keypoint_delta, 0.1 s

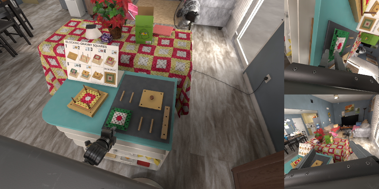R 520 182 210, -25 7 97, 96 -6 26, 110. L -164 735 313, 16 63 76, 13 -78 61, 19. Base. Camera 1584, 0 79 62, 100 0 0

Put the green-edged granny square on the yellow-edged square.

R499500500 L500512514502500499502500499 B500500500
